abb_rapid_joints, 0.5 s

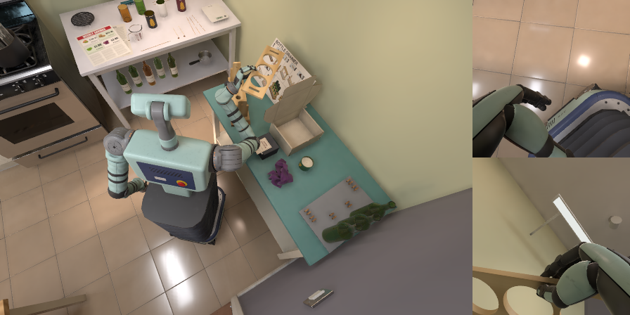R joints 44 24 -25 116 -58 -95 74, 505 -262 1245, 56 -82 10, -6 8 100, 5, tips 13 30 104, 19 48 105, 3 48 105. L joints -29 13 -4 63 64 -35 59, 33 268 468, 15 -77 -62, -1 -63 78, 81, tips 13 10 103, 18 -89 104, 3 -90 105. Torso joints 252. Base. Camera -347 -308 2036, 43 5 -90, 19 -98 4
T_ROB_R: MoveAbsJ [44.0,24.2,-25.1,116.0,-58.5,-94.8,74.2], vmax, fine, tool0;
T_ROB_R: g_MoveTo 4.9;
T_ROB_R: Set_thumb [13.0,30.2,103.9];
T_ROB_R: Set_index [18.7,47.5,105.4];
T_ROB_R: Set_middle [3.2,47.9,105.2];
T_ROB_L: MoveAbsJ [-28.9,12.6,-4.2,63.1,63.6,-35.1,59.3], vmax, fine, tool0;
T_ROB_L: g_MoveTo 80.6;
T_ROB_L: Set_thumb [12.8,10.3,103.3];
T_ROB_L: Set_index [17.8,-89.0,104.3];
T_ROB_L: Set_middle [3.5,-89.5,105.3];
Set_torso [252.2];
Set_base [0.0,0.0,0.0];

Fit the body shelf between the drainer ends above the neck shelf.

T_ROB_R: MoveAbsJ [47.4,19.2,-34.7,97.0,-64.7,-91.7,91.5], vmax, fine, tool0;
T_ROB_R: g_MoveTo 0.0;
T_ROB_R: Set_thumb [14.0,46.0,98.0];
T_ROB_R: Set_index [17.2,35.8,100.4];
T_ROB_R: Set_middle [3.6,42.9,102.7];
T_ROB_L: MoveAbsJ [-29.0,12.6,-4.2,63.1,63.7,-35.1,59.2], vmax, fine, tool0;
T_ROB_L: Set_thumb [12.7,10.2,103.3];
T_ROB_L: Set_middle [3.4,-89.4,105.3];
Set_base [-0.1,0.0,0.0];
